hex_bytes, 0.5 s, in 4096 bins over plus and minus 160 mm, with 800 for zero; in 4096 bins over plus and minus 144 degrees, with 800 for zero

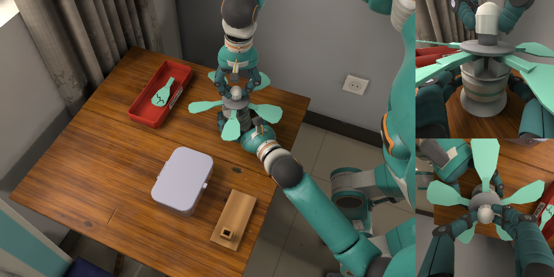R 43 687 617, 0 100 -1, -99 0 10, 22, tips 0 -19 145, 12 19 146, -12 20 147. L 42 773 615, -47 14 87, 88 0 47, 68, tips 0 43 145, 12 -42 147, -12 -42 146. Base. Camera 1451, -4 82 57, 100 4 0

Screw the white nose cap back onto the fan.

81E810801800802B86F268008108038007F67F2800800800800800800800800800933800800800800800800800800800800800800
